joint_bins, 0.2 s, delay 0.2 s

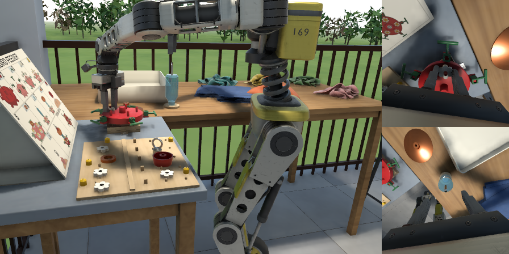R joints 128 61 -123 121 -74 83 -127, 368 -258 1047, 0 0 -100, 0 -100 0, 76. L joints 84 7 -106 57 -85 73 27, 537 44 869, 0 0 -100, -39 -92 0, 32. Torso joints 445. Base. Camera 157 1058 1163, 9 -94 -32, -99 -10 3

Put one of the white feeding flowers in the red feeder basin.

128 128 128 128 128 128 128 176 128 128 128 128 128 128 128 102 128 128 128 128
